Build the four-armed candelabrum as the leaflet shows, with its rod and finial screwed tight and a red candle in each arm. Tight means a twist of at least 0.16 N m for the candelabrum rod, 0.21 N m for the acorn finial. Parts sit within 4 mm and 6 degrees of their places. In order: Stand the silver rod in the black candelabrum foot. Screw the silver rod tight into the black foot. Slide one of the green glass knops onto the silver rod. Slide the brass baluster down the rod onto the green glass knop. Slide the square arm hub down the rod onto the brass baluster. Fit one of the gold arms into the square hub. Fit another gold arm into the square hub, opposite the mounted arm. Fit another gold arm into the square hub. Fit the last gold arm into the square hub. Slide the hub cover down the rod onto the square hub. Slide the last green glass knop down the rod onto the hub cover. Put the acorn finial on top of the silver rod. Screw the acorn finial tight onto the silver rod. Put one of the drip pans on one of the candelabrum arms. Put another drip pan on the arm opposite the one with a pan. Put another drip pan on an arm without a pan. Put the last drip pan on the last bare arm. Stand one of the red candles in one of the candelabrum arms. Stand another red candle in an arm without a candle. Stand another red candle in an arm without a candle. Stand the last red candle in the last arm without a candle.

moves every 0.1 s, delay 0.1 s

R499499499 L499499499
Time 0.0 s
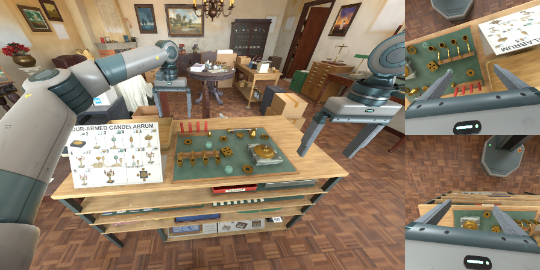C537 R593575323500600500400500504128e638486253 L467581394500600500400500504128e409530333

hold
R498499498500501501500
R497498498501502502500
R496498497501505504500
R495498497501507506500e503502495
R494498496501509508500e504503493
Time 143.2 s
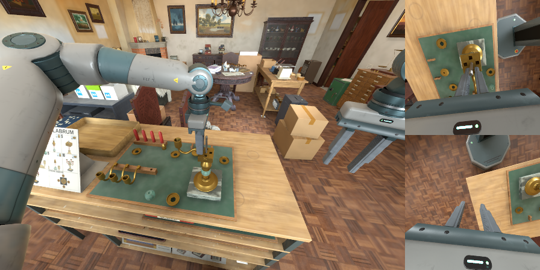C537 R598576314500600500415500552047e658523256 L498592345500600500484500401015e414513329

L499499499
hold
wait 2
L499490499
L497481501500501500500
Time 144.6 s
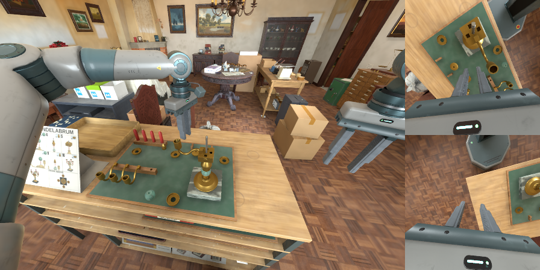C537 R598576314500600500415500552047e658523256 L480587362500600500446500416030e404517327

L444531505501530500500
L442535500500530500500
L441537497500530500500e454528482
L441537496500529501500
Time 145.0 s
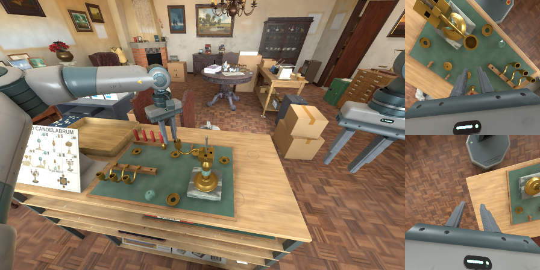C537 R598576314500600500415500552047e658523256 L464596365501600500423501436030e389527324

L442537495500529501500
L442538494500529501500
L442538495500529500500
L442537495500529500500e464524473
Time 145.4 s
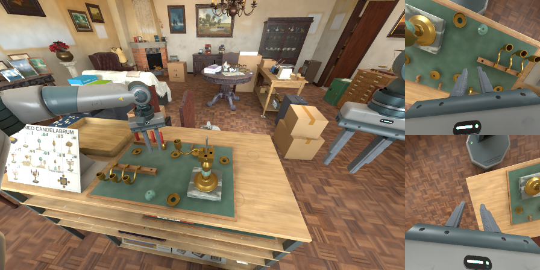C537 R598577314500600500415500552047e658523256 L443610364500600500405500469030e375536316

L442537496501529500500e466523472
L444537495501529501500e470521473
L452538496501524501500e476520477
L463537496500519501500
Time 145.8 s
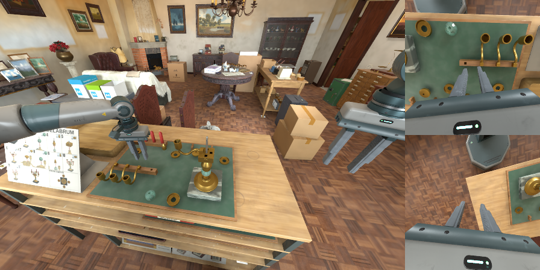C537 R598577314500600500415500552047e659523256 L427622363501600500400501498030e362544307

L478526498500511500500
hold
L497503499
hold
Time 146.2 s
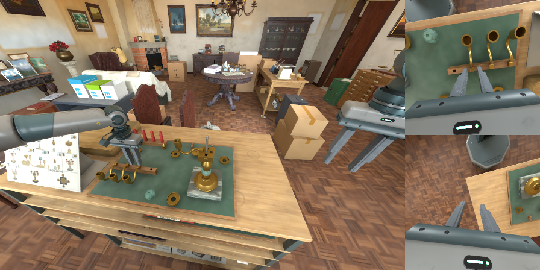C537 R598576314500600500415500552047e659523256 L417631362500600500401500515030e358548302

hold
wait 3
L501499500
hold
hold
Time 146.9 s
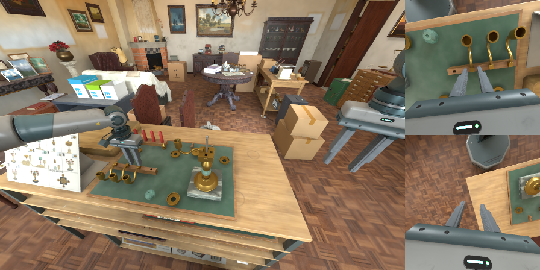C537 R598576314500600500415500552047e659523256 L417631362500600500401500515030e358549302

hold
L501510499501501500500
L501520499503501500500
L501525499
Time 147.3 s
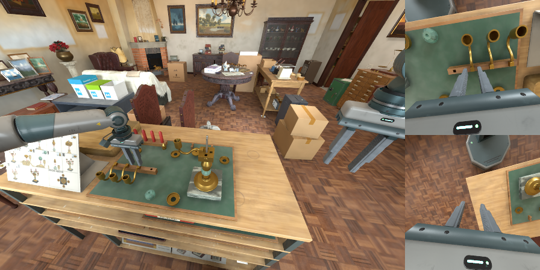C537 R598576314500600500415500552047e658523256 L417632363500600501401500515030e358549302

L500521499
L500513499
hold
hold
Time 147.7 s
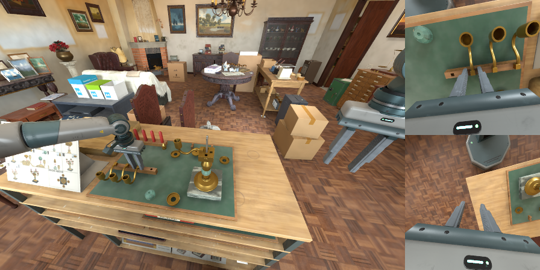C537 R598576314500600500415500552047e659523256 L418639362500600503401500516030e358552302

L500499499500500500470
hold
hold
hold
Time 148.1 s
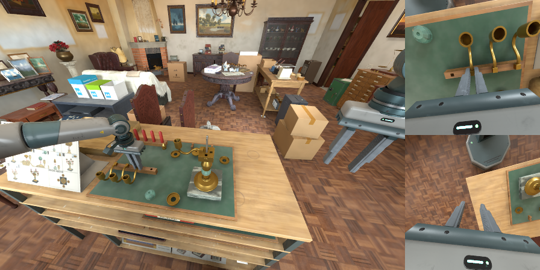C537 R598576314500600500415500552047e659523256 L418639362500600503401500516013e358552302

L500499499
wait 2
L500491499
L500484499
L500476499
L502474497500499500500
L511472489499495500500
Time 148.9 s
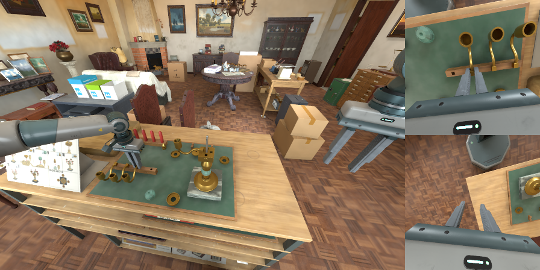C537 R598576314500600500415500552047e659523256 L418636363500600503401500516013e358551302

L521471481499490500500e503486503
L532469471499486500500e505483505
L539469465499483500500e508483508
L543468462499482500500e513482512
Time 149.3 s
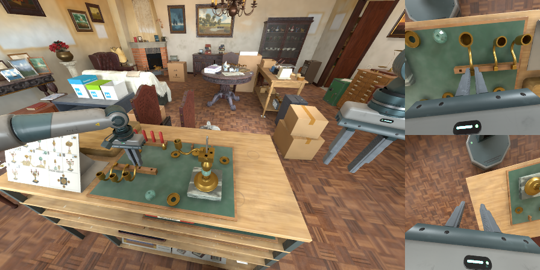C537 R598577314500600500415500552047e659523256 L423627358500600503400500507013e358548302

L544467461498481499500e515480513
L544467461498481499500
L544467461498480499500
L544467461498480499500
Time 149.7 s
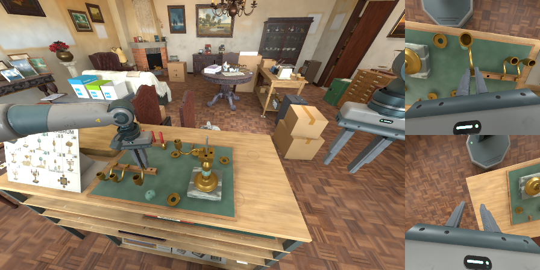C537 R598576314500600500415500552047e658523256 L437616346500600502401500485013e362541305

L544467461498480499500
L544467461498481499500
L544468461498481499500e533470519
L545467462498481499500e535466518
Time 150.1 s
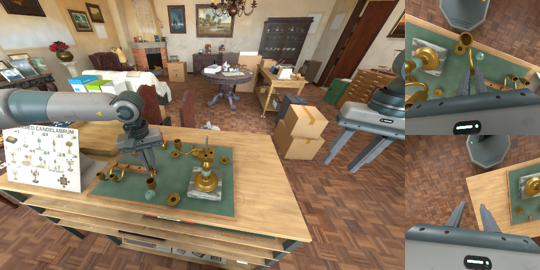C537 R598576314500600500415500552047e658523256 L450607335500600501406500466013e369533311

L545468463498480499500e538464517
L545469469498480499500
L547471477498480499500
L549474490498480499500
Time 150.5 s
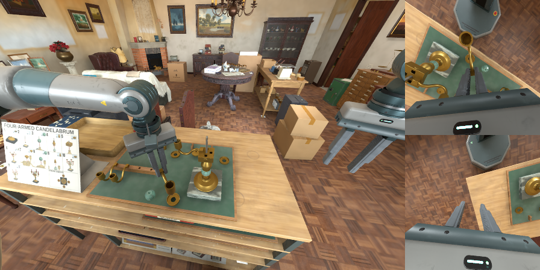C537 R598577314500600500415500552047e658523256 L466596322500600500418500443013e381521317

L551476501499481499500e549475516
L552479514499480498500e549480515
L553481523500480498500e550483514
L554482529500480498500e550486513
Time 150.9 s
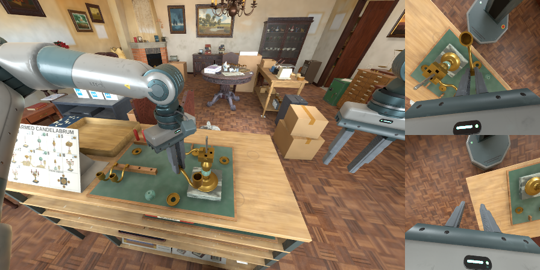C537 R598577314500600500415500552047e658523256 L483588321501600499433500426013e398512322

L554483532500480498500e552488512
L556483534500480498500
L556483535500479498500
L547486533501478498500
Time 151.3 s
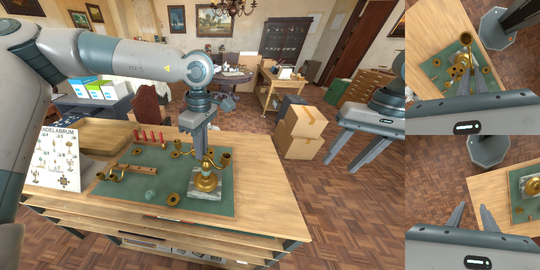C537 R598577314500600500415500552047e658523256 L501582331502600498452499412013e415508326

L532489529501479498500
L508497521501481499500
L488503513501484499500
L481511506500488499500
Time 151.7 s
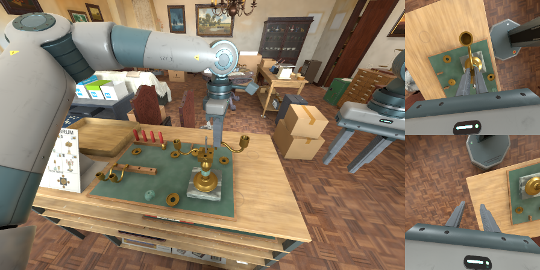C537 R597577314500600500415500552047e658523256 L513579341503600499474500403013e426506328

L484515502
L492513500500497499500
L497507500
hold
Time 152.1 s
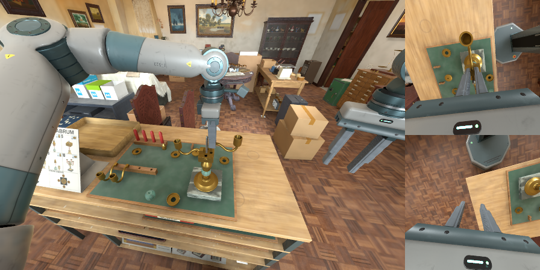C537 R598576314500600500415500552047e658523256 L509583343504600499484500401013e423508328

hold
hold
hold
hold
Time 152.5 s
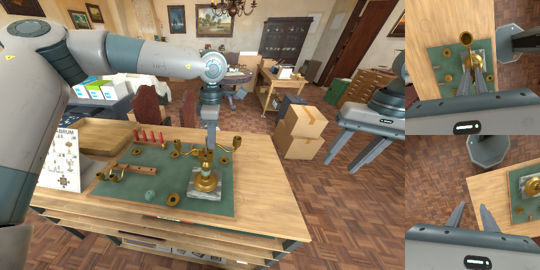C537 R598577314500600500415500552047e658523256 L509584343505600500485500401013e422508328

hold
L499499498
L498499498
hold
hold
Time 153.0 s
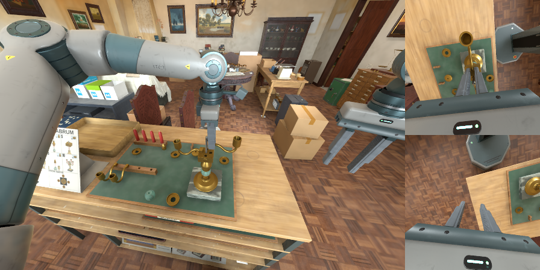C537 R598577314500600500415500552047e658523256 L509584343505600500485500401013e422508328

hold
hold
L499501499
L499503499499500500500
L499505499
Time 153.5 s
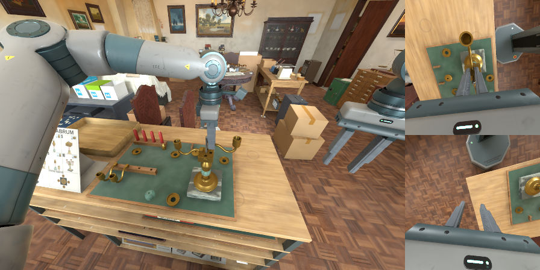C537 R598577314500600500415500552047e658523256 L508584343505600500485500401013e421508328

L499505500e503503502
L500506499e503502501
L500506499
hold
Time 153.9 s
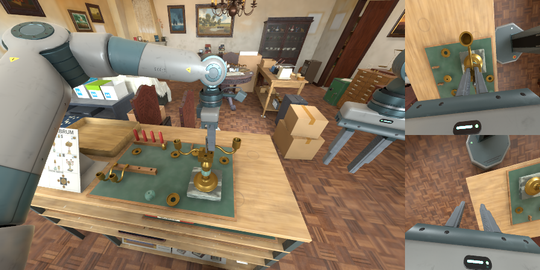C537 R598577314500600500415500552047e658523256 L509586343504600499485499401013e422509329

hold
hold
hold
L499505499
L499510499
